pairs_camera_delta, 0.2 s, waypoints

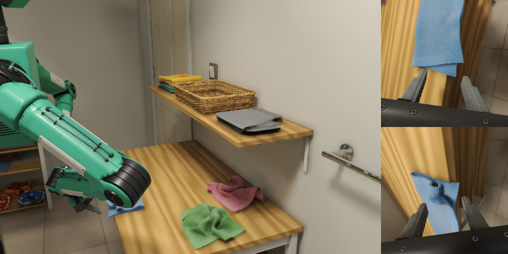R -317 283 1215, 52 52 68, -66 75 -6, 58. L -419 215 1449, 71 67 18, -68 73 -5, 58. Base. Camera 679, -2 -95 -30

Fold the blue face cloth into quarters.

R: position x=-8 y=+13 z=+0 rotation rx=+3.1 ry=+0.6 rz=-4.4 | L: position x=-4 y=+11 z=+2 rotation rx=+0.8 ry=+2.8 rz=-4.6 | base forward=+0 left=+0 turn_left=+0.0
